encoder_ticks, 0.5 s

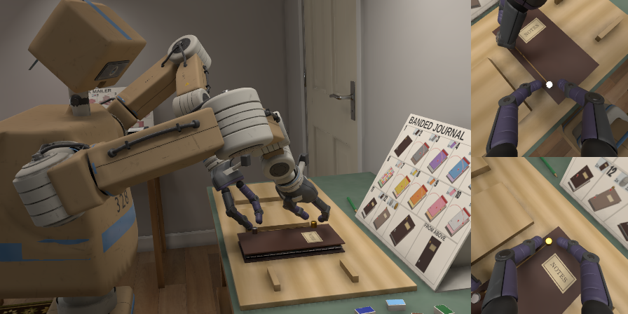R joints 113 8 -111 90 -37 -7 -145, 524 42 66, 44 51 -74, 76 -65 0, 23, tips 0 -20 146, 0 19 147. L joints 134 13 -119 131 -42 -16 -106, 385 50 66, 42 -36 -83, -65 -76 0, 25, tips 0 21 146, 0 -21 147. Torso joints 337. Base. Camera 242 -1039 465, 10 97 -22, 99 -12 -6
3333,2137,783,3067,1632,1973,403,23,0,-20,146,0,19,147,3571,2193,689,3539,1571,1866,839,25,0,21,146,0,-21,147,337,0,0,2048

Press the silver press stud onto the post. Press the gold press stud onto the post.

3312,2130,772,3056,1646,1961,391,23,0,-20,146,0,20,147,3542,2183,678,3532,1575,1837,829,23,0,20,146,0,-20,147,337,0,0,2048
